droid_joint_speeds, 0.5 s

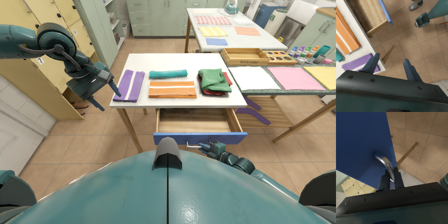R joints -18 44 -30 109 -146 15 -73, 356 -170 729, 64 52 -57, -66 0 -75, 12. L joints 122 56 -122 119 -77 67 106, 413 211 1013, 10 -15 -98, -75 64 -17, 66. Torso joints 412. Base. Head 0 52. Camera 105 0 1334, 62 0 -78, 0 -100 0

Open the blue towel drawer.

[-0.13, -0.05, 0.11, 0.04, 0.11, 0.01, -0.20, 1.00, 0.00, 0.00, 0.00, 0.00, 0.00, 0.00, 0.00, 0.40, 0.000, 0.000, 0.000, 0.000, 0.00, 0.00]
